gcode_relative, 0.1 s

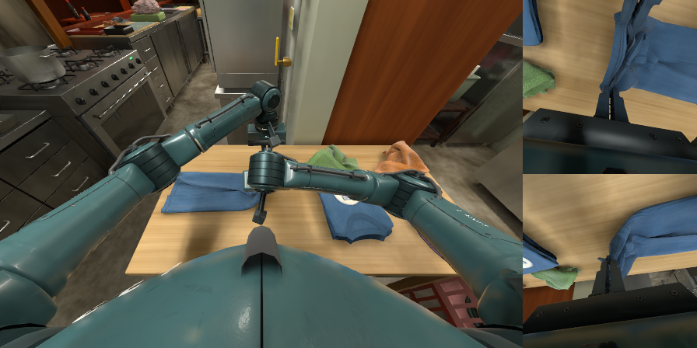R 421 -18 911, 52 -5 -85, -1 100 -6, 4. L 533 -19 913, 0 -5 -100, 0 100 -5, 4. Base. Head 0 49. Camera 107 0 1317, 66 0 -75, 0 -100 0

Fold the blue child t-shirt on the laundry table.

T1 G91 G1 X-0.1 Y5.6 Z5.3 A-0.4 B0.0 C0.0 S0.0
T2 G91 G1 X0.0 Y5.5 Z5.6 A-0.4 B0.2 C0.0 S6.0
